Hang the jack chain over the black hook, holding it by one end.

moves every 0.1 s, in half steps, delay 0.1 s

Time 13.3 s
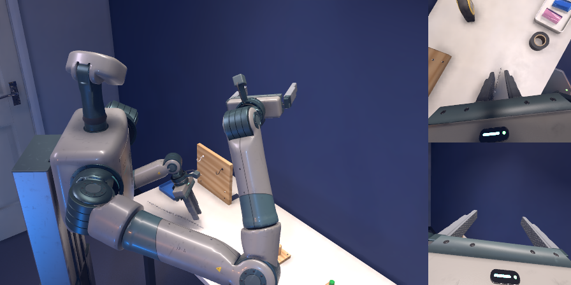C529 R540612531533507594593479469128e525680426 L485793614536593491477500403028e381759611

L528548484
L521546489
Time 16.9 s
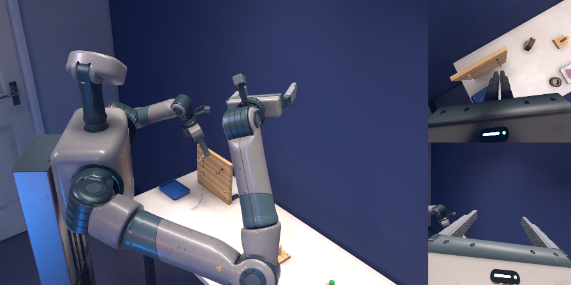C529 R540612532533507594593479469128e525680426 L495738655538591514533501406006e398711676

L525442555501458497500e543422538
L524456545501460497500e542436530
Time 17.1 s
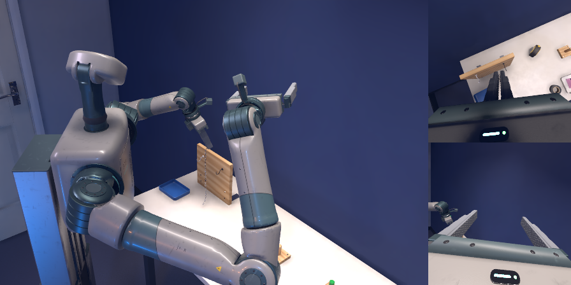C529 R540612532533507594593479469128e525680426 L497732661536591518544500410006e401703680

L524468538501462497500
L523480530501468497500
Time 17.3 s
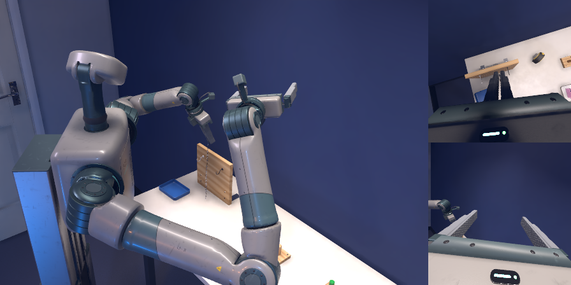C529 R540612532533507594593479469128e525680426 L499728664535591522553500415006e404698683

L521488525501476497500
hold
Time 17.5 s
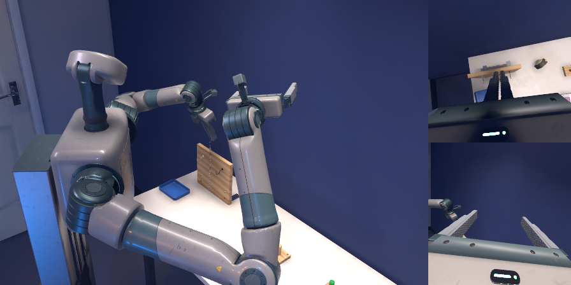C529 R540612532533507594593479469128e525680426 L501727667533591526561500421006e407694684

L506496506
hold
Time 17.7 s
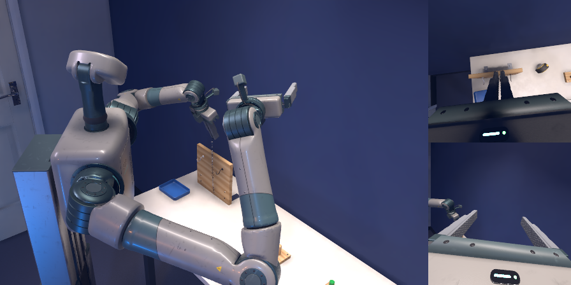C529 R540612532533507594593479469128e525680426 L503726669532591528565500424006e409692685

hold
hold
